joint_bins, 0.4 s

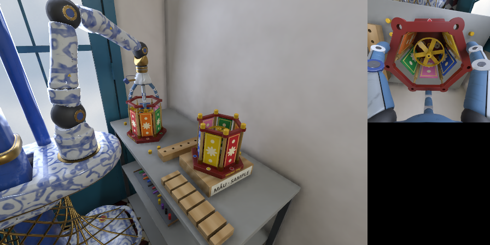R joints -37 7 -20 112 2 62 -51, 413 114 211, -1 -2 -100, 39 92 -3, 142, tips 0 -88 143, 74 42 145, -74 42 144. Torso joints 478. Base. Camera 55 -745 542, 52 72 -46, 81 -58 2

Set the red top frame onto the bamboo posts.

128 129 128 130 128 125 128 254 128 128 128 128 129 128 128 128 128 128 128 128 128
